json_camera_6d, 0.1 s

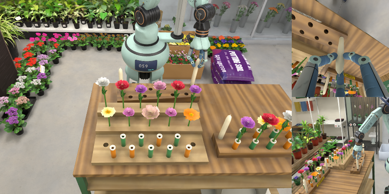R 263 -167 1107, 0 83 56, 100 -1 1, 16, tips 0 -17 146, 14 8 146, -12 7 146. Base. Camera 820, 3 -73 -69
{"arm": {"position": [0.263, -0.167, 1.107], "rotation": [-0.010, -0.557, 0.831, 1.000, -0.009, 0.006], "gripper": 0.016, "thumb": [0.000, -0.017, 0.146], "index": [0.014, 0.008, 0.146], "middle": [-0.012, 0.007, 0.146]}, "base": [0.000, 0.000, 0.000]}

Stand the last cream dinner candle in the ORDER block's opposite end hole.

{"arm": {"position": [0.263, -0.161, 1.113], "rotation": [-0.010, -0.556, 0.831, 1.000, -0.010, 0.005], "gripper": 0.001, "thumb": [0.001, -0.004, 0.140], "index": [0.001, -0.004, 0.137], "middle": [-0.003, 0.002, 0.141]}, "base": [0.000, 0.000, 0.000]}
